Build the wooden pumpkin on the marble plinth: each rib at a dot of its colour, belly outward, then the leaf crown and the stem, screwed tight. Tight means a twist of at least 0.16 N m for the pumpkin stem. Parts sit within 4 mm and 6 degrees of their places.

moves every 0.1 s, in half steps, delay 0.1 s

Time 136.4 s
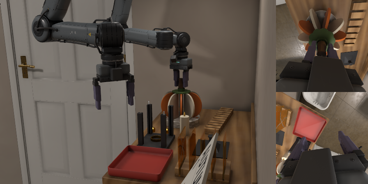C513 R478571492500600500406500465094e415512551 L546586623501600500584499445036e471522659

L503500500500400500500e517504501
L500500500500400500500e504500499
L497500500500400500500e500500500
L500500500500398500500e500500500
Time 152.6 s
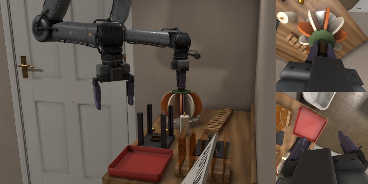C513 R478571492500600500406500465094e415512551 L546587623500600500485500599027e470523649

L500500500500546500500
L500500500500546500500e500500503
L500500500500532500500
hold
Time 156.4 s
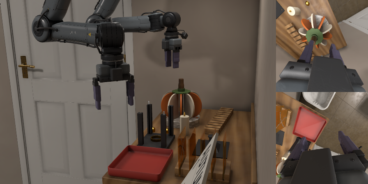C513 R478572493500600500406500465094e415512551 L535563627500600499450501587050e448512646

L497498500501498501500e500498503
Le503502500
L501500501500500500500
hold
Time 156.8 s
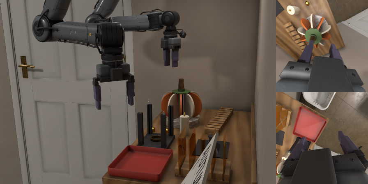C513 R478572492500600500406500465094e416512551 L534562628500600500448500585050e447511648

hold
hold
hold
hold
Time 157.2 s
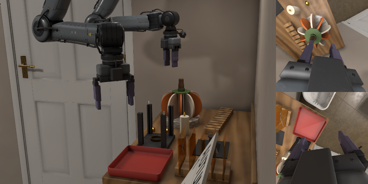C513 R478571492500600500406500465094e415512551 L534562628500600500448500585050e447511648

hold
hold
hold
hold
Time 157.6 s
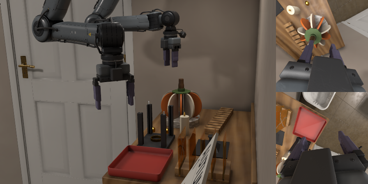C513 R478571492500600500406500465094e415512551 L534562628500600500448500585050e447511648

done
